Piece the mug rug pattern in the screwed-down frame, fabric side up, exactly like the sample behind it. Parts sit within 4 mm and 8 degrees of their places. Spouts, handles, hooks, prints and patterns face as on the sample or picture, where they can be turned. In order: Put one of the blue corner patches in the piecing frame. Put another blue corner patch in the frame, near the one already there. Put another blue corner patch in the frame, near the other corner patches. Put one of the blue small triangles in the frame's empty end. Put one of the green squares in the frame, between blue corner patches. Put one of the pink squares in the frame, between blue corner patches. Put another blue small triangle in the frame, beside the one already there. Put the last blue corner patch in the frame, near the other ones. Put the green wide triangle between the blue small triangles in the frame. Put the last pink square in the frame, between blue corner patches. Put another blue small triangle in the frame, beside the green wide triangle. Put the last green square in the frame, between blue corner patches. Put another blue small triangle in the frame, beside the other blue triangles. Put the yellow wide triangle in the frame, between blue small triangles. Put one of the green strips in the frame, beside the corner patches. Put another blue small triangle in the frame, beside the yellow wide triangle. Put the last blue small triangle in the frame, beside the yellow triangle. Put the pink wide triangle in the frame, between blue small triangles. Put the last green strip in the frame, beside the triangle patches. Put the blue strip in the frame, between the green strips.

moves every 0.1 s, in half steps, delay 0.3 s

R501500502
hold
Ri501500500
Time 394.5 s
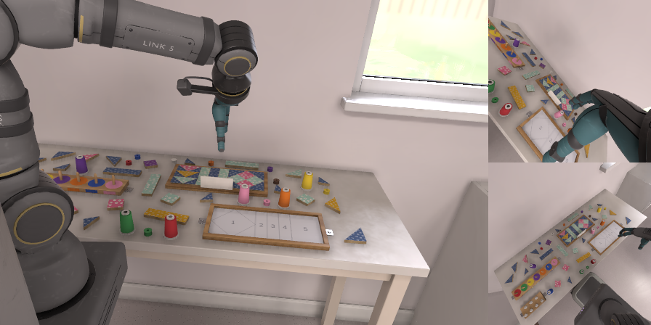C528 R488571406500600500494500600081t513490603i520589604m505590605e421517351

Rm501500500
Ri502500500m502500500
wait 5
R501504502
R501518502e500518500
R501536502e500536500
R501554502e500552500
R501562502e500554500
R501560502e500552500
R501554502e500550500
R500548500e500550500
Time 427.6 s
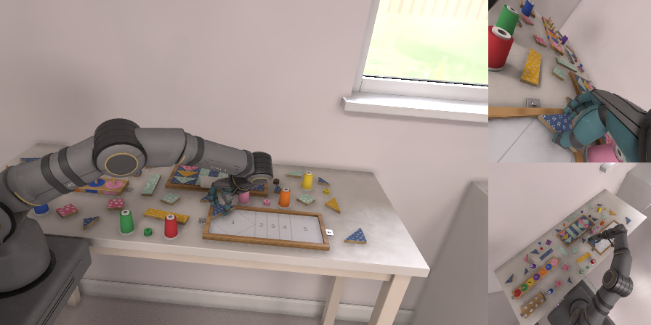C528 R487640443493599507435490576034t513515605i520562605m505561605e442573390

Rt500497500m500505500
Ri500502500
Rm500502500
hold
hold
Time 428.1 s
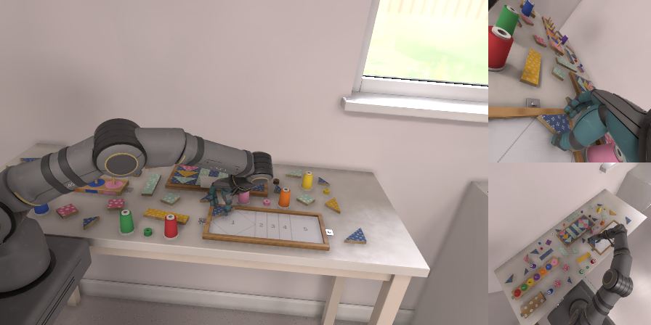C528 R487640443493599507435490576040t513512605i520565605m505565605e442573390

R499500502
R495500506
R494500508
R494500508
hold
R497500503
hold
Rt500501500
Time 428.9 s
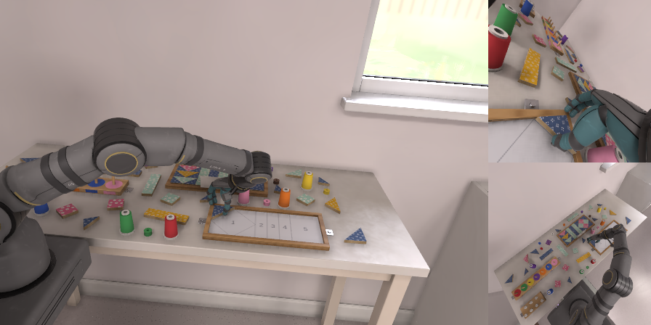C528 R486640444493600507435490576043t513511605i520566605m505567605e442573390

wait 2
R502484499
R501466498t500499499i500503500m500503500
R501444498t500497499i500504500m500504500
R492434502500502500500t500497500
R469426514500504500500
R441426526498506501500
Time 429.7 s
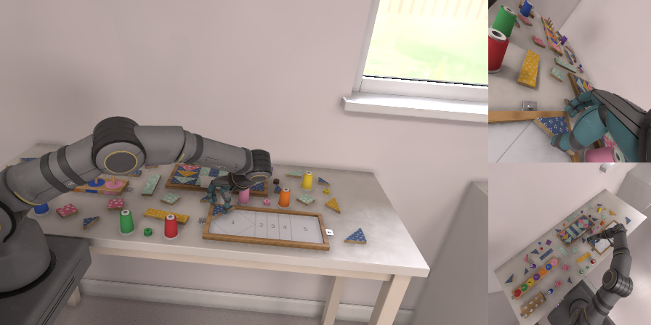C528 R486639444493599507435490576043t513511605i520567605m505567605e441572390

R410446540498508499500
R389472548498510499500
R378494552498510499500
R376498552498512501500
R376500552498512501500
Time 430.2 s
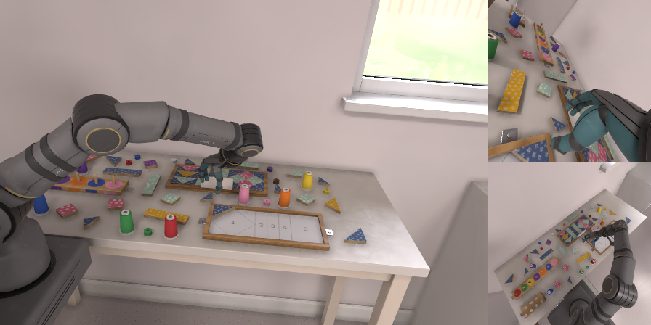C528 R478623448494600507438491578050t513508605i520570605m505571605e434560389

R376500552498512501500
R378500552498510499500
R378498552499510498500
R378498552500512500500
R378500552500512500500
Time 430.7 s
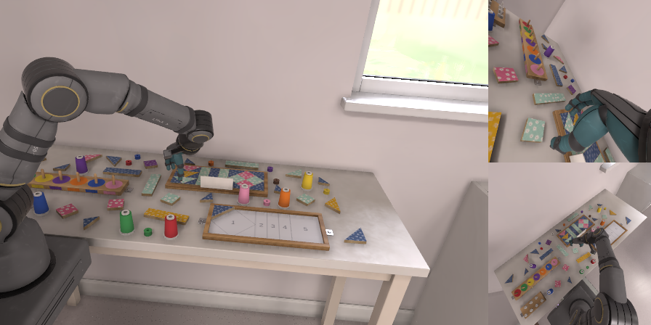C528 R451622459496600506445493583050t513508605i520570605m505571605e416546389

R378500553498512501500
R378500553498510499500
R378500552498512499500
R375500550498512501500
R375498548498512501500
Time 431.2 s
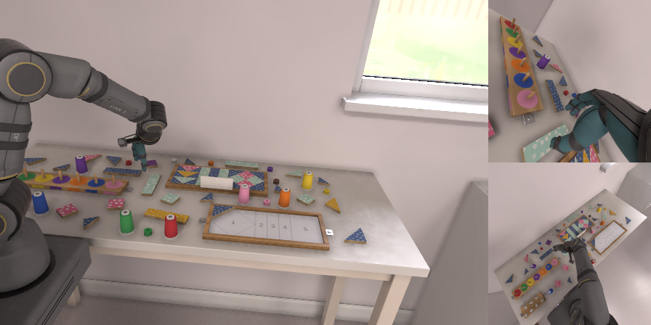C528 R424622470497600505452494588050t513508605i520570605m505571605e402540390

R377498548500510500500
R375498544499510498500
R374500540498512501500
R371500537498512501500
R372500534498512501500
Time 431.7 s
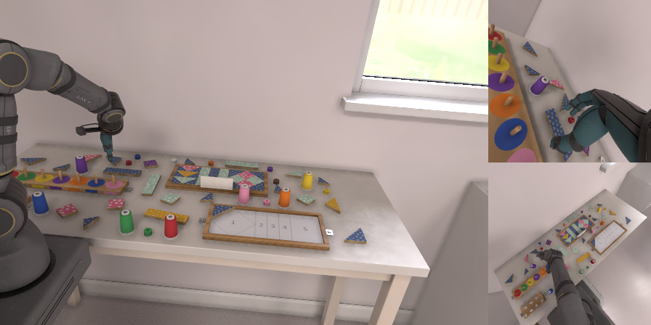C528 R396622481498600504461496592050t513508605i520570605m505571605e393538391

R371498535500512500500
R372498532498514501500
R370500533498514501500
R369500531498514501500
R369500531500512500500
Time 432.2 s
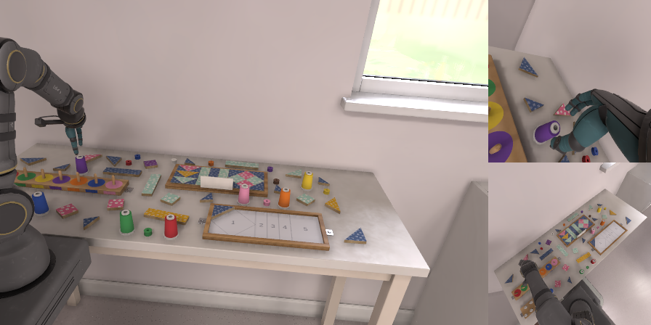C528 R371622488499600502468498595050t513508605i520570605m505571605e389539396

R371500531500512500500
R379508528498512501500
R392522524498510501500
R426544516500508500500
R459562508
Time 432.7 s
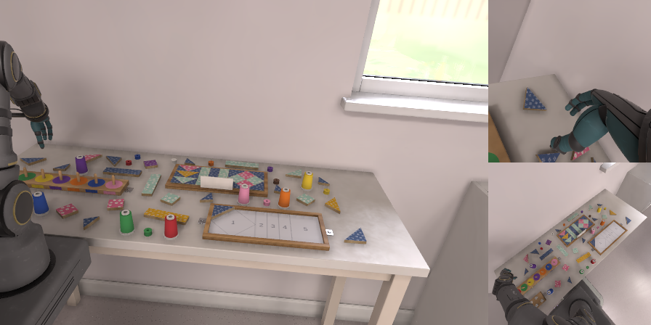C528 R340622496500600501478499597050t513508605i520570605m505571605e379543406

R487562504
R498548501
R502526501
hold
hold
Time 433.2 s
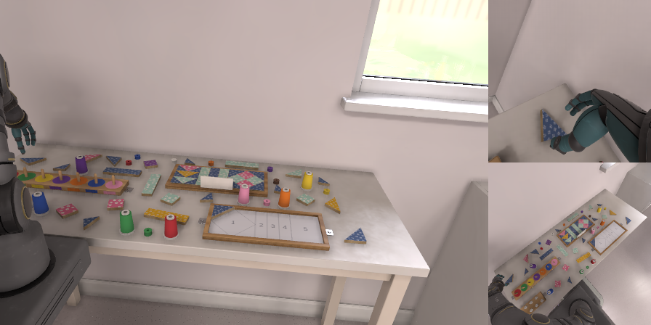C528 R324632499500600500483500599050t513508605i520570605m505571605e368550415

R502498499
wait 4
R504498499
hold
hold
R502500501
hold
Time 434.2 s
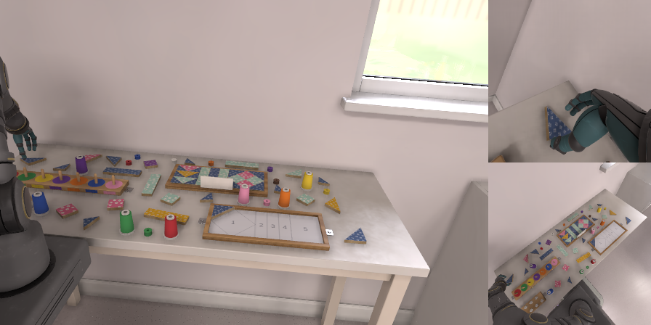C528 R324635499500600500483500599050t513508605i520570605m505571605e367551415

hold
R502512499
R504524499498500501500
R504534499
R502532501
R502524499
R502516501
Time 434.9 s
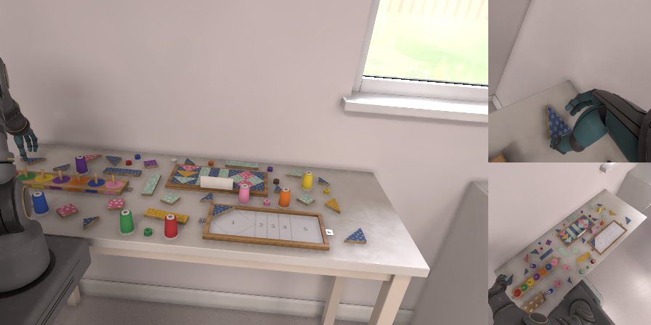C528 R325637499500600500483500599050t513508605i520570605m505571605e367551416

hold
hold
hold
hold
R500500500
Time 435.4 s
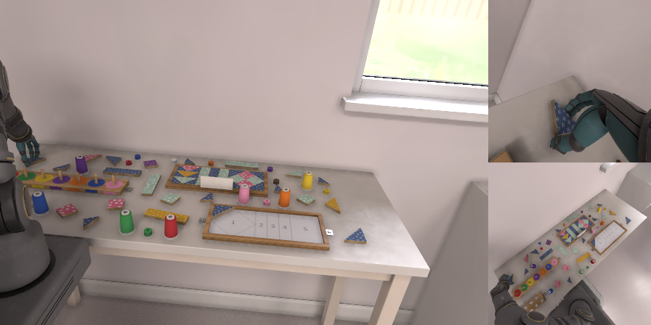C528 R325642499500600500483500599050t513508605i520570605m505571605e365553417

hold
hold
R502498499
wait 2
Rt500505500i500494500m500495500
hold
Rt500505500m500495500
Rt500504500i500497500m500495500
Rt500501500i499499500m500499500
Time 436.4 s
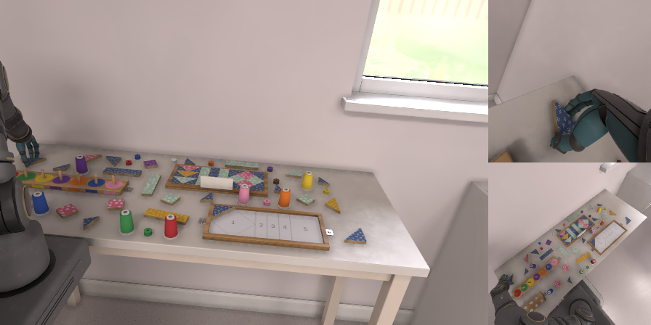C528 R325642499500600500483500599045t513510605i520568605m505569605e365553417

hold
hold
Rt500502500i500499500m500499500
hold
hold
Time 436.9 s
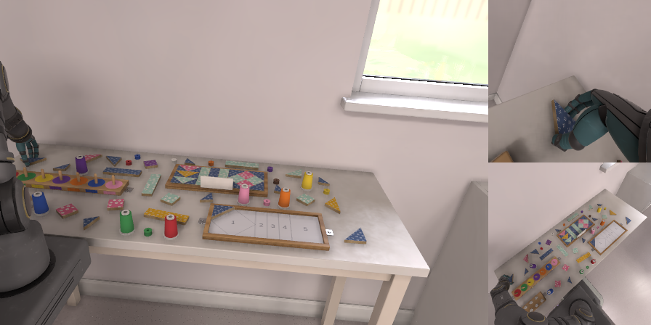C528 R325642499500600500483500599040t513512605i520565605m505565605e365553417

R502474499
R502446499
R501416502
R504406501
R520414498500504500500
R541434492500506500500
R577464485498514501500
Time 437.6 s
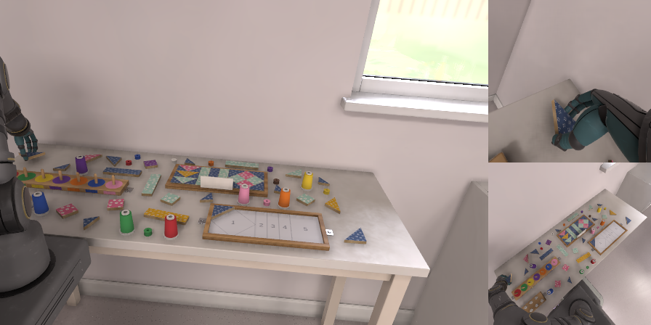C528 R325635499500600500483500599040t513512605i520565605m505565606e368550415

R605484481498518501500
R625496477498522499500
R628498476498522499500
R628500476496522499500
R630500475496524499500
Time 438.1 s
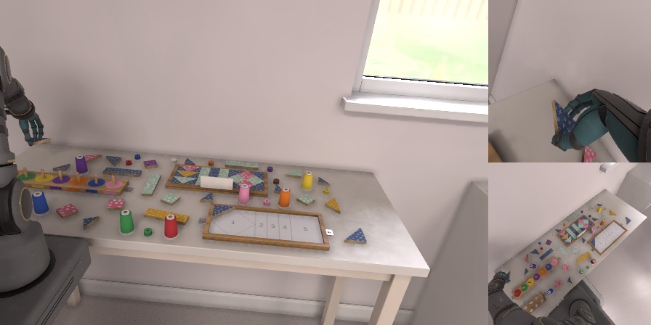C528 R333622498500600499488501599040t513512605i520565605m505565606e375544408

R630500475498524501500
R630500475498522501500
R631500477498522501500
R629498478496522499500
R628498476496524499500
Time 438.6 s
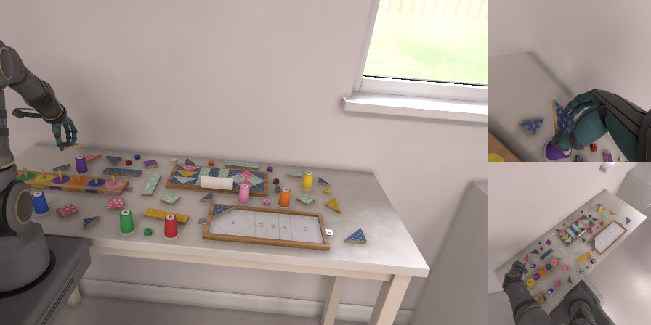C528 R364622492500600498507503600040t513512605i520565605m505565606e381540398

R628500474496524499500
R630500473498522501500
R629500469498522501500
R628500466498522501500
R626498460498522499500
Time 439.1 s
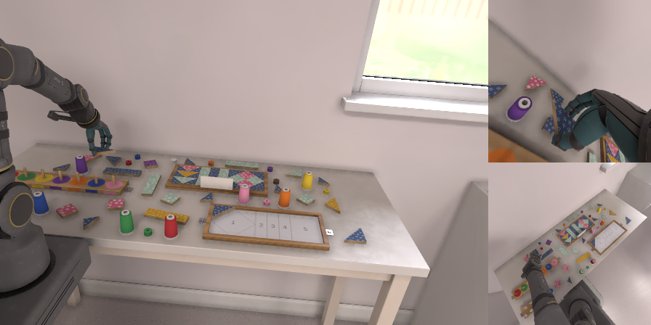C528 R392622486498600496524505597040t513512605i520565605m505565606e386538393

R624498454498522499500
R620498447498522501500
R616500440498522501500
R614500434498520501500
R610500427496520501500
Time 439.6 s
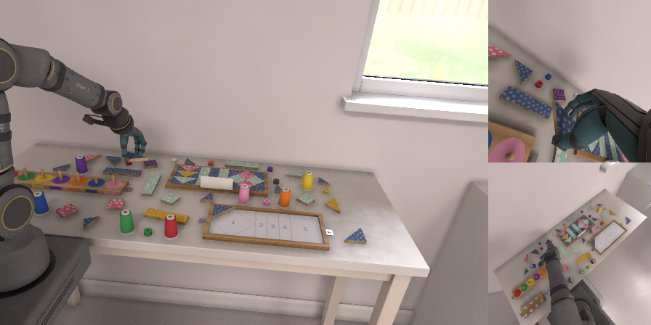C528 R420622478497600495540506591040t513512605i520565605m505565606e389538391

R606500422496518501500
R600500417498518501500
R597500414498518501500
R594500411498518501500
R594500409498518501500
